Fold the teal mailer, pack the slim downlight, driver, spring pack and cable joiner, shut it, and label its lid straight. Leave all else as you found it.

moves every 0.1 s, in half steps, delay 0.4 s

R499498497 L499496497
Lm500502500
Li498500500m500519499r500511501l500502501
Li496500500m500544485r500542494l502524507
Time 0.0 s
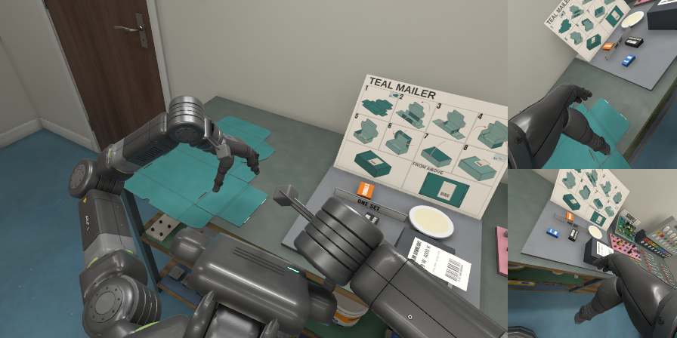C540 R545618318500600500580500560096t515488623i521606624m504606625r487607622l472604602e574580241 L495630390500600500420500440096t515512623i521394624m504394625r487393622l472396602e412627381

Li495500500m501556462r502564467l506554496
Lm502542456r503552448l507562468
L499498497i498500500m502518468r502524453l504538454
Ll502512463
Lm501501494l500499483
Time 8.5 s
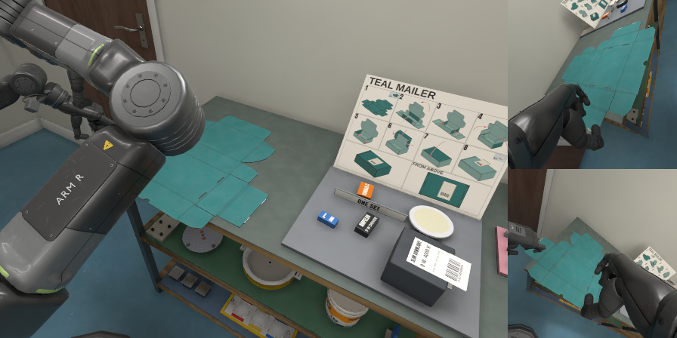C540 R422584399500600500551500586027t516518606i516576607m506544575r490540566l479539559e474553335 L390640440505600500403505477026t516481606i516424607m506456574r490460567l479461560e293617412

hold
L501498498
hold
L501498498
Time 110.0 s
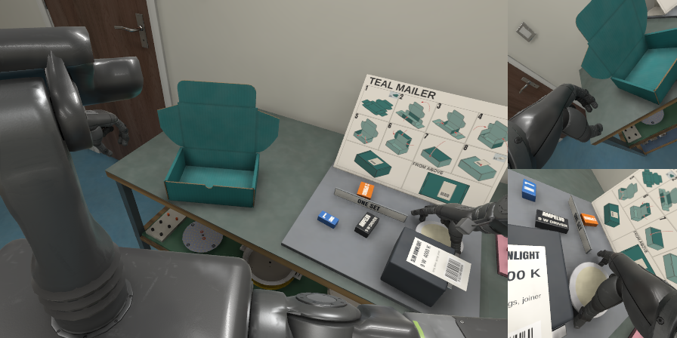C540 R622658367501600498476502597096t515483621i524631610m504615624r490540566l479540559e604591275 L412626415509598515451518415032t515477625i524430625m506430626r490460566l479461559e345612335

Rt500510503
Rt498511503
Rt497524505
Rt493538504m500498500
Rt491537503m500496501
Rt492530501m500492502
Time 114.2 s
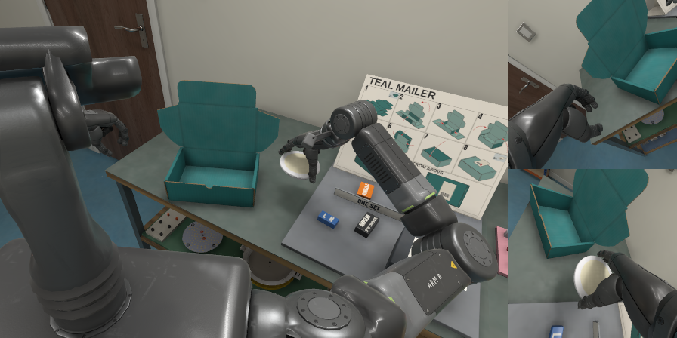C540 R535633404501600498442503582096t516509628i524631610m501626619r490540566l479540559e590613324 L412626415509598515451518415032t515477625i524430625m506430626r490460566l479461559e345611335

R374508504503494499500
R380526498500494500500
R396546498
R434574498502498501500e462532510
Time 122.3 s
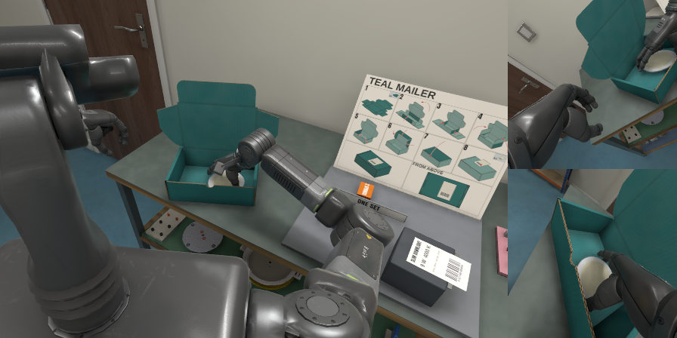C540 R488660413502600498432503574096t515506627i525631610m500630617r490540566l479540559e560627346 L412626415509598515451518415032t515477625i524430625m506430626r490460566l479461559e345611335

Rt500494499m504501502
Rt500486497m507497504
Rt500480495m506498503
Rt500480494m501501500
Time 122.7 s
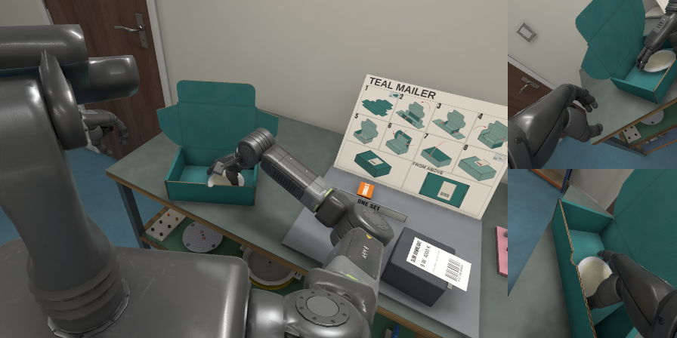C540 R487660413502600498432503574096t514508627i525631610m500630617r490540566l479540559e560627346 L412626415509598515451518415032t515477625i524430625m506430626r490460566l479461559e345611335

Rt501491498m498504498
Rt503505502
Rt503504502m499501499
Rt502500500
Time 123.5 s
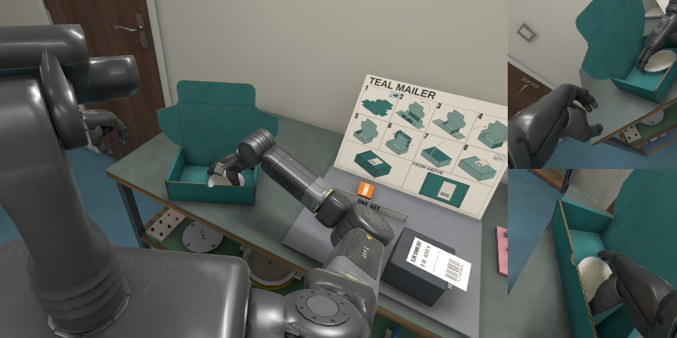C540 R487660413502600498432502574096t517492624i525631610m504632618r490540566l479540559e560627346 L412626415509598515451518415032t515477625i524430625m506430626r490460566l479461559e345611335

Rt499498499
Rt497497498
R500486500t498496497
R500472504t499496498
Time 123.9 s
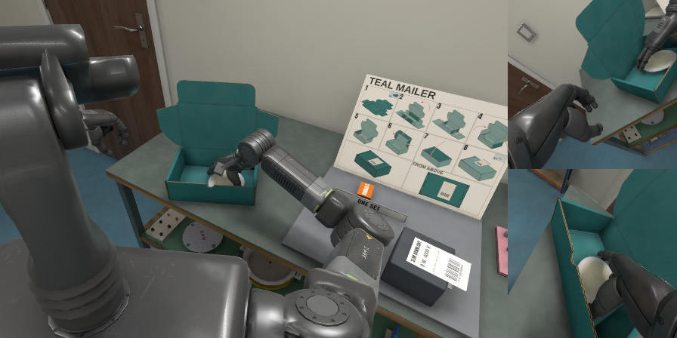C540 R487660413502600498432502574096t517486622i525631610m504632618r490540566l479540559e560627346 L412626415509598515451518415032t515477625i524430625m506430626r490460566l479461559e345611335

R499454506t502498500
R499446506t504501501
R499456502t504502501e499474513
Rt503502501
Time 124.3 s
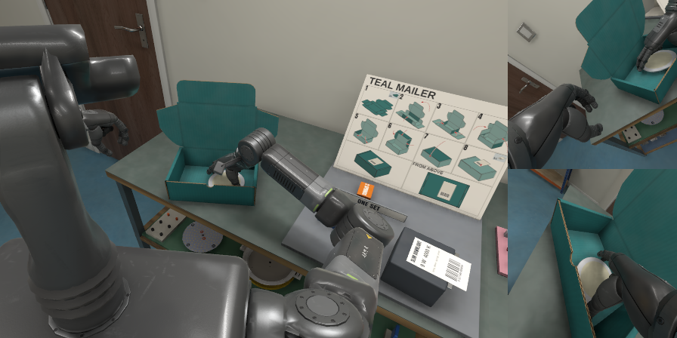C540 R487659413502600498432502574096t514483620i525631610m504632618r490540566l479540559e560627346 L412626415509598515451518415032t515477625i524430625m506430626r490460566l479461559e345611335

hold
hold
R503470499t497506502i500492505m501490504
R508442498t496511502i499463515m502468507
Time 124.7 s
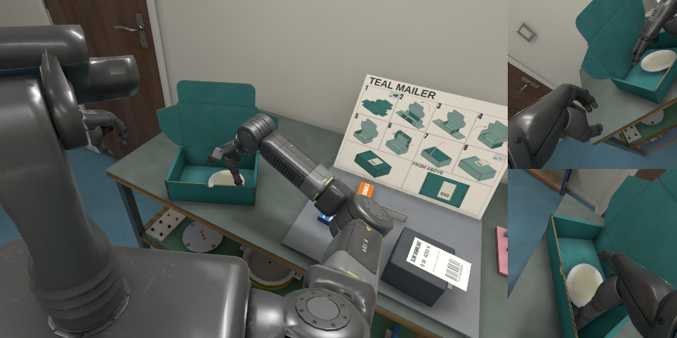C540 R487650415502600499432502574096t518483621i525631610m504632618r490540566l479540559e559623348 L412626415509598515451518415032t515477625i524430625m506430626r490460566l479461559e345611335

R538426495t497515502i499459514m502465506
R576432490500498500500t499514501i499467508m501475503
R615448487t500510501i500482502m500488501
R637468482500496500500i500493500m500490500
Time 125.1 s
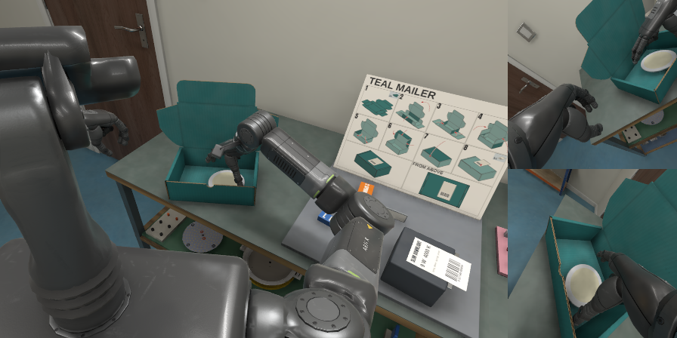C540 R487647415502600498432502574096t517487623i524626613m505626620r490540566l479540559e560621349 L412626415509598515451518415032t515477625i524430625m506430626r490460566l479461559e345612336

R641482470499496502500i500496500m500488500
R638486457499496502500t500501498m500490500
R634486443500496500500t500507499m500495500e583488412
R630490435500494500500t500501500i500498500m500499500e577484406
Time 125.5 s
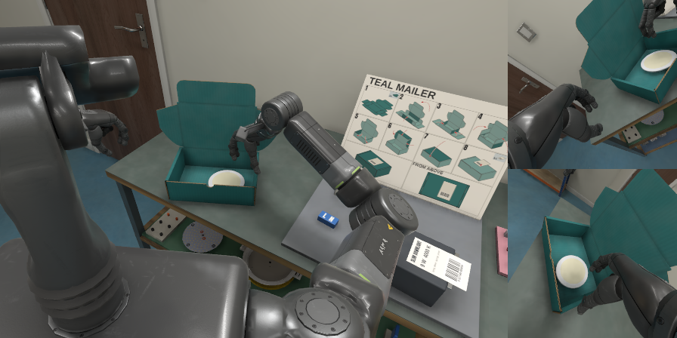C540 R504635413502600499432502573071t515503627i524585625m506594626r490540566l479540559e568615346 L412626415509598515451518415032t515477625i524430625m506430626r490460566l479461559e345611336

R628492430500494500500t500505500i500496500m500496499r500501498l500500499e569482399
R628492430500494500500t500502500i501500500m500499500r500501500l500499500e560480396
R629492428500494500500i500499500m500499500e552474394
R628492430499494502500t500509500i500497500m500497500r500500499l500500499e542468399
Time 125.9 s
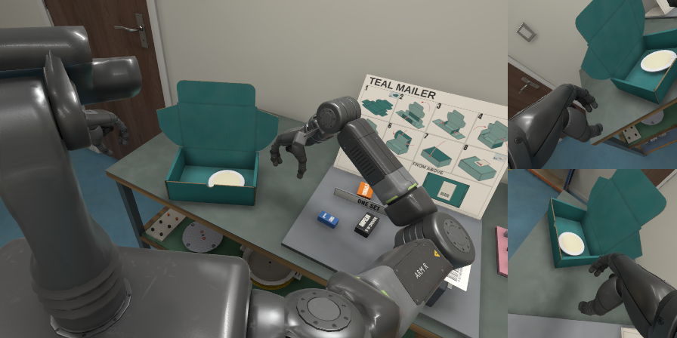C540 R532632404501600499429502571060t515508625i524583625m506583625r490540566l479540559e585614330 L412626415509598515451518415032t515477625i524430625m506430626r490460566l479461559e345612336

R625498431499494502500t500501500i500501500m500501500r500499500l500500501
R621510435500494500500
R587556452500496500500r500500501
R549592473
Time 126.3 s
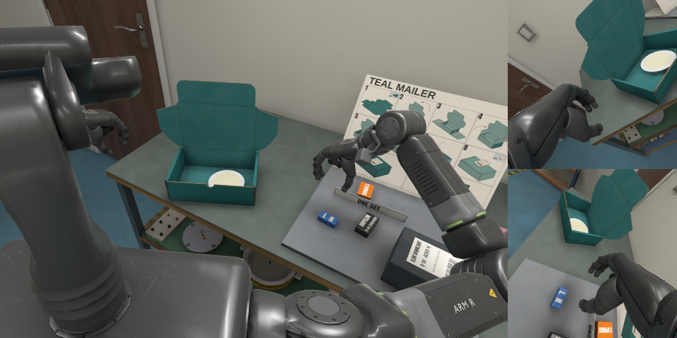C540 R558631390501600500426501568056t515510625i524581625m506581625r490541566l479539559e598610309 L413625415509598516451518415032t515477625i524430625m506430626r490460566l479461559e345611336

R519578488
R505530496
hold
hold
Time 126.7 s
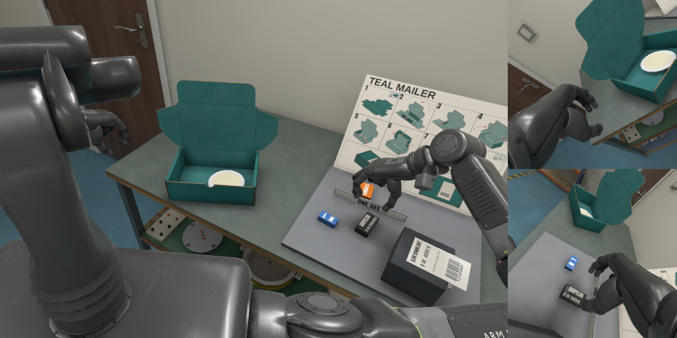C540 R579638378500600500424500565055t515511625i524582625m506582625r490540566l478539560e603603291 L413625415509598516451518415032t515477625i524430625m506430626r490460566l479461559e345611336

hold
hold
R497498498
R496498500 L497498498
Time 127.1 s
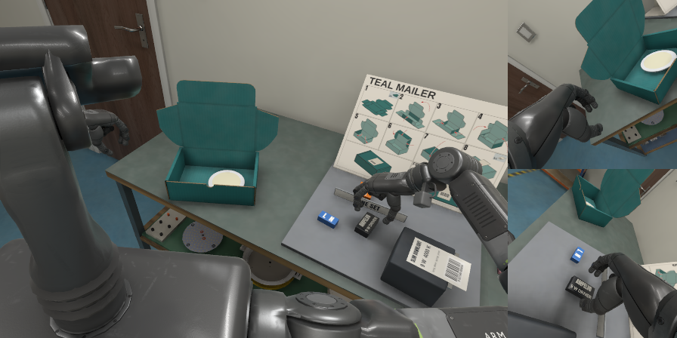C540 R581645378500600500424500565056t515511625i524582625m506582625r490540566l478539560e604603288 L413626415509598515451518415032t515477625i524430625m506430626r490460566l479461559e345611336

hold
L497498498
hold
hold
R500528500
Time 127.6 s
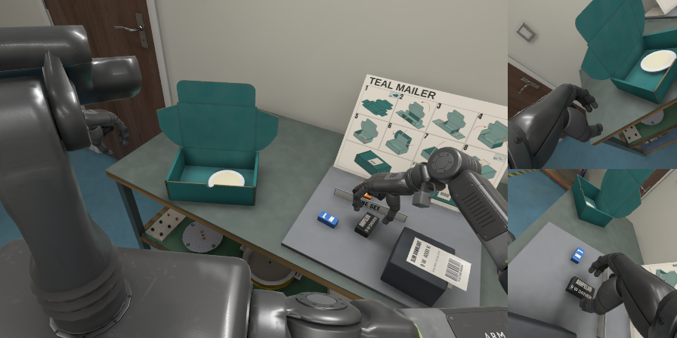C540 R580645378500600500424500565056t515511625i524582625m506582625r490540566l478539560e603603288 L412626415509598515451518415032t515477625i524430625m506430626r490460566l479461559e345611336

R499558502t500505500i500497500m500498500r500500499l501500499
R499564502t500502500i500498500r500500499l501500500
R500544500t500503500r500500499
R501520498t500508499i499496500m500496499r500500499l500500499
Rt500502500i500499500m500499500r500500501l500501500
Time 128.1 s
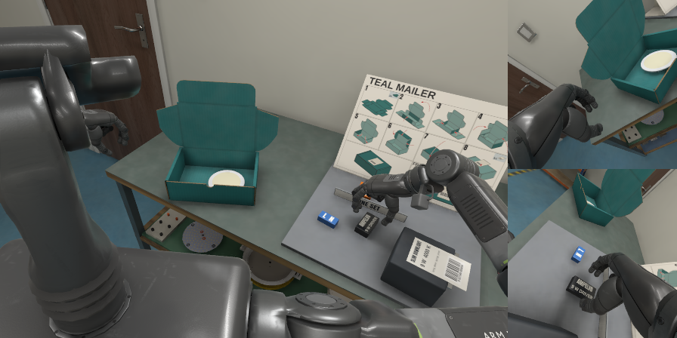C540 R580649378500600500424500565056t515511625i524582625m506582625r490540566l478539560e603603288 L412625415509598516451518415032t515477625i524430625m506430626r490460566l479461559e345611335

R498498499t500507499i500496500m500496500r500500499l500500499
Rt500497500i500501500m500500501r500500501l500500501
hold
Rt500503500i500495500m500496500
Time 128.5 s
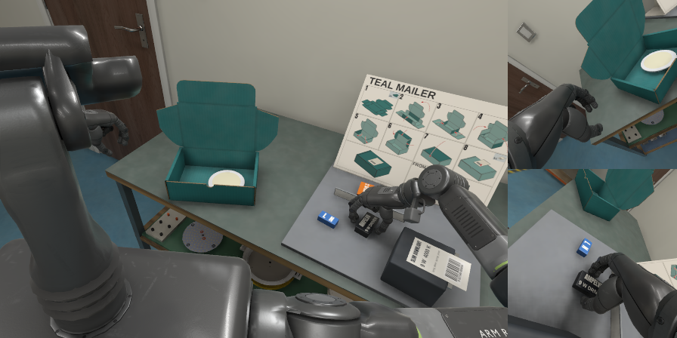C540 R580657378500600500424500565046t515517624i524578625m506579625r490540565l479539559e603605288 L412626415509598515451518415032t515477625i524430625m506430626r490460566l479461559e345611335

Rt500504500i500492500m500495500
Ri500493500m500495500
Rt500504500i500495500m500495500
Ri500497500m500495500
Rt500499500i500499500m500499500
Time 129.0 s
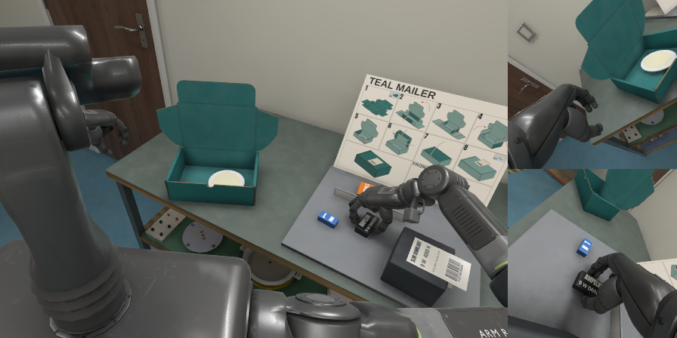C540 R580657378500600500424500565042t515518624i524575625m506576625r490540566l479539560e603606288 L412626415509598515451518415032t515477625i524430625m506430626r490460566l479461559e345611335

Rt500504499i500498499m500499499r500500499l500500499
Rt501510498i499496499m500497498r500500497l501500497
Rt501515497i499494499m500494498
Rt501513498i499494499r500500497
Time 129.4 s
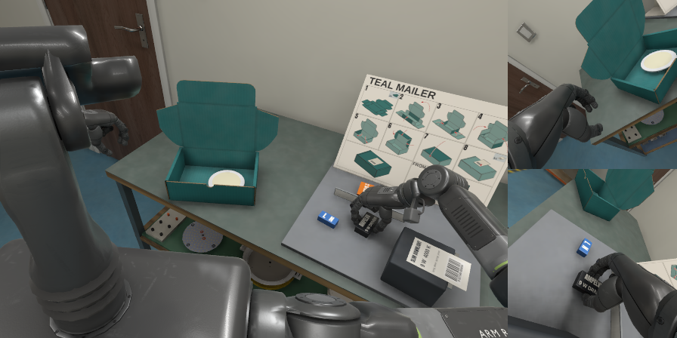C540 R580657378500600500424500565034t515521624i524570625m506570626r490540566l479539560e603606288 L412626415509598515451518415032t515477625i524430625m506430626r490460566l479461559e345611335

Rt501513497i499492498m500493498r500500497l501500497
hold
Rr500500497
Rr500500497l500500498
